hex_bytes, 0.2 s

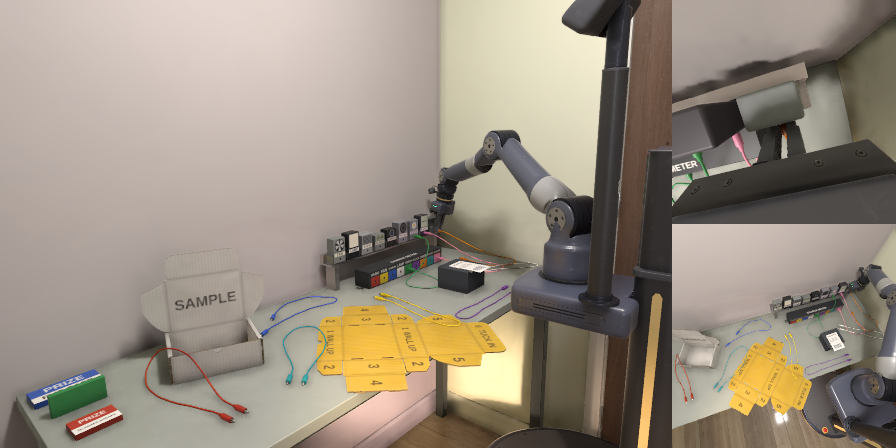R 402 434 1929, -17 97 17, 71 0 71, 10. Base. Camera 549, -1 20 98, 100 4 0

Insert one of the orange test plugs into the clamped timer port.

800800800800800800C9D7FA8017FE
